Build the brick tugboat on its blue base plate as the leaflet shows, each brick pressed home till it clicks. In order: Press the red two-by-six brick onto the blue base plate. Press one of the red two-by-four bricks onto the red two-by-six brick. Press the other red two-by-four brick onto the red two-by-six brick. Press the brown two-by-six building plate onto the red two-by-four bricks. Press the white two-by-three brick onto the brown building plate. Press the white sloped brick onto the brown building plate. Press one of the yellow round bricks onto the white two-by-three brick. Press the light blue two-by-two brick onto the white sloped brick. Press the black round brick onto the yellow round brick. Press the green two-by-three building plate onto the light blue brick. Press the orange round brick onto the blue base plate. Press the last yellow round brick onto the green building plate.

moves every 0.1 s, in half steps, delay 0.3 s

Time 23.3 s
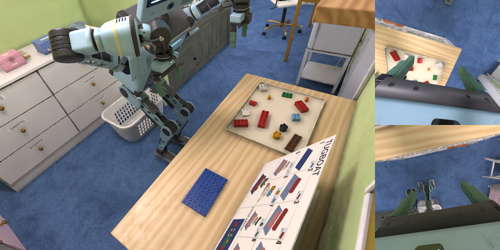C546 R469626431501600500446501416110e392570421 L547615491500600501554499584110e546579566

hold
B501499500
B502496499
B504493498
B507489497
B510486497
B512482496
B513479495
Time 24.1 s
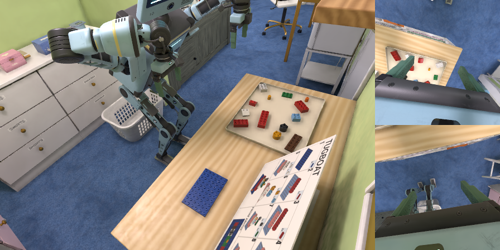C546 R468626429501600500445501416110e391570417 L546615489500600500554499584110e546579562

B515476494
B517473494
B519471493
B520469493
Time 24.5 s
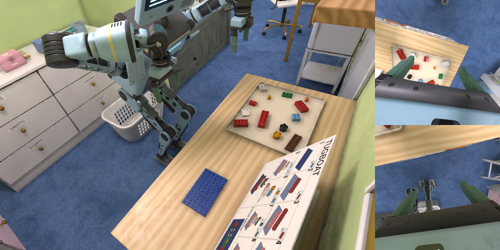C546 R467626418501600500444501417110e390570407 L546615477500600500555499583110e546579549

B521467492
B522465492
B523464491
B524463491
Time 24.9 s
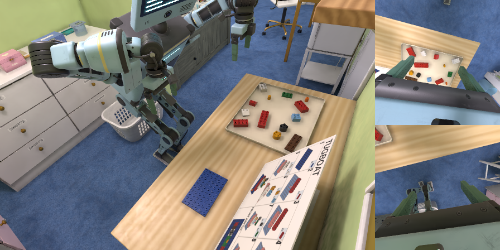C546 R464626402501600500442501418110e386570392 L544615459500600501557499582110e546579530

B524462491
B524461491
B524461491
B524462491
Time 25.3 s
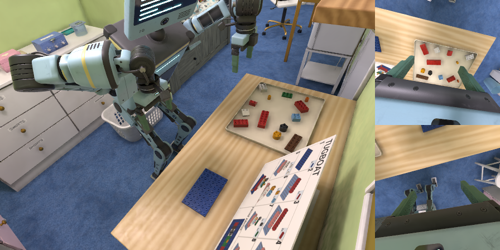C546 R460626381501600500440501420110e382570374 L541615436500600501559499581110e545579507

B524463491
B524464492
B523465492
B521467492
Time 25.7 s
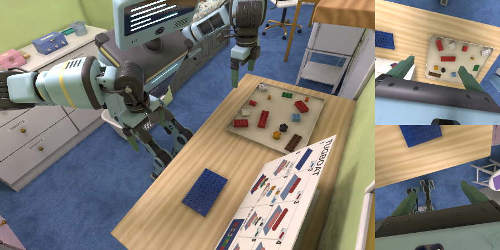C546 R455626360501600500438501422110e377570355 L538615413500600501561499579110e544579484

B520469492
B518471493
B517473494
B515476495
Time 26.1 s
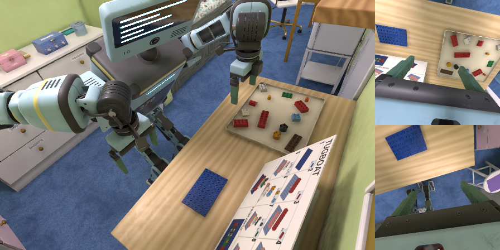C546 R450626341501600500436501423110e372570338 L534615392500600501563499577110e542579464

B514479495
B512482496
B509485496
B507489497
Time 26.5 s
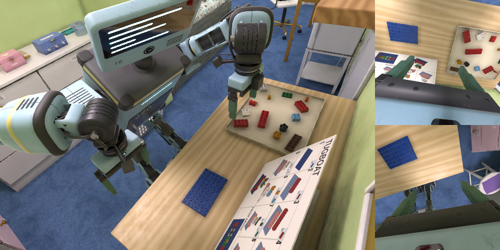C546 R446626327501600500435501424110e368570327 L531615376500600501565499576110e541579449

B505493498
B502496499
hold
hold
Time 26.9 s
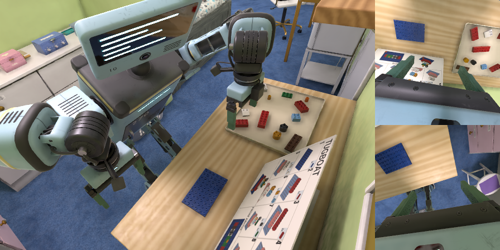C546 R444626320501600500434501425110e366570321 L530615368501600501566499576110e540579441

hold
hold
hold
hold
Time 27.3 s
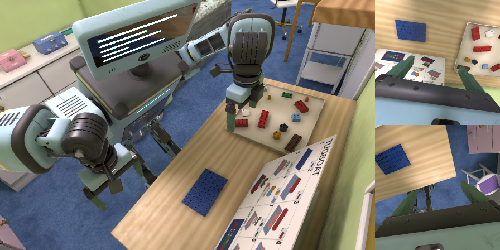C546 R443626320501600500434501425110e366570321 L529615368501600500566499575110e540579441

E502500
E518504
E548511
E581519
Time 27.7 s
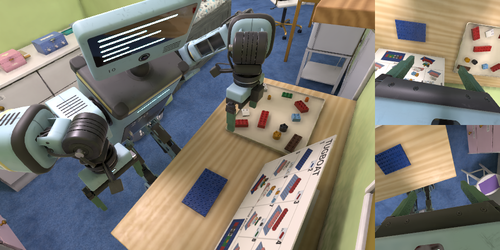C546 R443626320501600500434501425110e366570321 L529615368500600500566499575110e540579441

E605525
E613527
E602524
E573517
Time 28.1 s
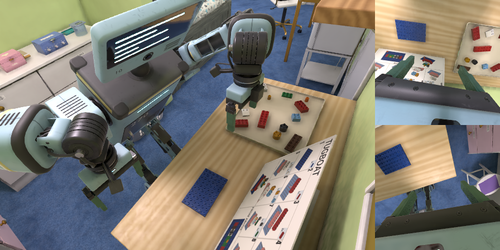C546 R443626320501600500434501425110e366570321 L529615368500600501566499575110e540579441

hold
hold
hold
hold
